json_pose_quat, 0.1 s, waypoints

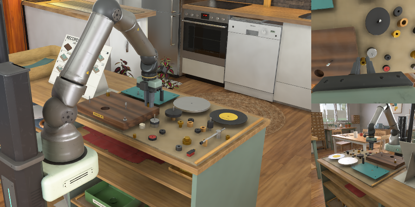R 534 33 106, 0 0 -100, 0 -100 0, 16. Base. Camera -681 -1052 784, 70 60 -38, 66 -75 1
{"arm": {"position": [0.534, 0.033, 0.106], "rotation": [0.000, 1.000, 0.002, 0.002], "gripper": 0.016}, "base": [0.000, 0.000, 0.000]}

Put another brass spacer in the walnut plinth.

{"arm": {"position": [0.516, 0.106, 0.115], "rotation": [0.000, 1.000, 0.000, 0.000], "gripper": 0.012}}
